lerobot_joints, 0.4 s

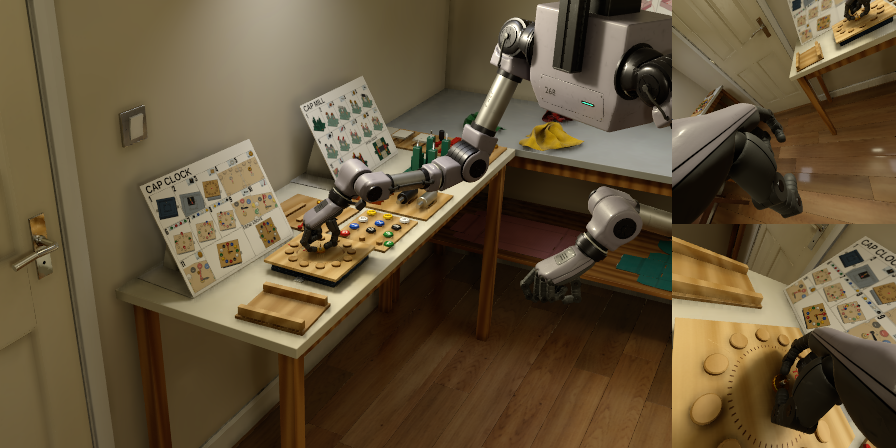R joints 15 7 77 -3 -57 17, 572 -348 39, 0 1 -100, 96 -27 -1, 10, tips 15 28 108, 22 61 109, 5 45 63, -12 42 56, -28 40 52. L joints -9 39 127 45 -73 -7, 420 331 174, 0 0 -100, -87 50 0, 28, tips 16 -17 109, 24 -76 110, 5 -43 74, -11 -40 66, -27 -38 59. Torso joints 619. Base. Camera 1546 1363 1037, -47 -78 -42, -86 51 0
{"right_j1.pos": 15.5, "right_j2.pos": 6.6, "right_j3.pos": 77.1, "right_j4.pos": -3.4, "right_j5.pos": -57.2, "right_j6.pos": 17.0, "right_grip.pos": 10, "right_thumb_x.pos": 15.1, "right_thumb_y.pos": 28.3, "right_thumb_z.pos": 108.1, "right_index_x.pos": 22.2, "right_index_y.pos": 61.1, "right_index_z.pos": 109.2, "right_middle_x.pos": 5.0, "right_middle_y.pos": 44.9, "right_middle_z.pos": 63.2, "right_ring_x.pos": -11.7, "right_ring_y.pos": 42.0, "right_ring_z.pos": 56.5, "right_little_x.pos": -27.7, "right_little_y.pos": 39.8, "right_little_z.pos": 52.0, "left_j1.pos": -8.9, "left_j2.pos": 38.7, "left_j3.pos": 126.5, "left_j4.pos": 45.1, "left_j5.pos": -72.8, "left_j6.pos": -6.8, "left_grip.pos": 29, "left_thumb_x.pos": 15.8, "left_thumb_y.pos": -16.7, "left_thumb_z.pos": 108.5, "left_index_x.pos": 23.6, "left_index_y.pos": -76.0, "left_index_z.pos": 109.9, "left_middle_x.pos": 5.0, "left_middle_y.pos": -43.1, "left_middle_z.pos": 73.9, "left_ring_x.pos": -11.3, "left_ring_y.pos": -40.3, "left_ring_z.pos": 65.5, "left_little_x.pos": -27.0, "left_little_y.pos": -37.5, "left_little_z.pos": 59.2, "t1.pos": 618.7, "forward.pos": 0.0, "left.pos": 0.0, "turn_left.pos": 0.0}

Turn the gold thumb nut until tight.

{"right_j1.pos": 24.0, "right_j2.pos": -2.0, "right_j3.pos": 59.9, "right_j4.pos": -37.7, "right_j5.pos": -73.0, "right_j6.pos": 77.0, "right_grip.pos": 0, "right_thumb_x.pos": 16.2, "right_thumb_y.pos": 35.2, "right_thumb_z.pos": 105.8, "right_index_x.pos": 21.2, "right_index_y.pos": 54.2, "right_index_z.pos": 106.0, "right_middle_x.pos": 5.0, "right_middle_y.pos": 44.9, "right_middle_z.pos": 63.0, "right_ring_x.pos": -11.7, "right_ring_y.pos": 43.0, "right_ring_z.pos": 55.4, "right_little_x.pos": -27.7, "right_little_y.pos": 40.8, "right_little_z.pos": 51.0, "left_j1.pos": -9.0, "left_j2.pos": 38.8, "left_j3.pos": 126.6, "left_j4.pos": 45.2, "left_j5.pos": -72.7, "left_j6.pos": -6.7, "left_grip.pos": 29, "left_thumb_x.pos": 15.9, "left_thumb_y.pos": -17.5, "left_thumb_z.pos": 108.4, "left_index_x.pos": 24.1, "left_index_y.pos": -76.0, "left_index_z.pos": 109.9, "left_middle_x.pos": 5.0, "left_middle_y.pos": -43.1, "left_middle_z.pos": 74.0, "left_ring_x.pos": -11.5, "left_ring_y.pos": -40.3, "left_ring_z.pos": 65.6, "left_little_x.pos": -27.3, "left_little_y.pos": -37.7, "left_little_z.pos": 59.1, "t1.pos": 618.5, "forward.pos": -0.1, "left.pos": 0.0, "turn_left.pos": 0.0}
